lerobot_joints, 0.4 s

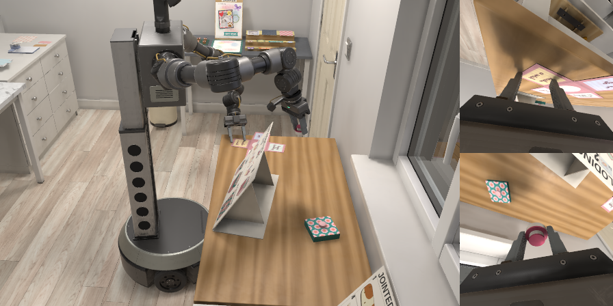R joints 125 59 -119 100 -75 6 106, 550 -461 1072, 29 0 -96, -39 92 -12, 42. L joints 49 33 -92 111 -31 -23 54, 376 19 757, 8 -67 -74, 99 12 0, 56. Torso joints 742. Camera 149 -1856 1855, 8 84 -53, 100 -10 0
{"right_j1.pos": 124.6, "right_j2.pos": 59.0, "right_j3.pos": -118.6, "right_j4.pos": 100.5, "right_j5.pos": -75.2, "right_j6.pos": 6.5, "right_j7.pos": 106.3, "right_grip.pos": 38, "left_j1.pos": 49.0, "left_j2.pos": 33.5, "left_j3.pos": -91.7, "left_j4.pos": 111.0, "left_j5.pos": -31.2, "left_j6.pos": -23.0, "left_j7.pos": 54.5, "left_grip.pos": 51, "t1.pos": 742.3}

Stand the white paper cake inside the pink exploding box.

{"right_j1.pos": 123.3, "right_j2.pos": 47.8, "right_j3.pos": -118.3, "right_j4.pos": 107.9, "right_j5.pos": -71.4, "right_j6.pos": 11.6, "right_j7.pos": 118.7, "right_grip.pos": 36, "left_j1.pos": 59.2, "left_j2.pos": 32.7, "left_j3.pos": -91.6, "left_j4.pos": 103.0, "left_j5.pos": -41.0, "left_j6.pos": -4.8, "left_j7.pos": 49.9, "left_grip.pos": 1, "t1.pos": 742.5}
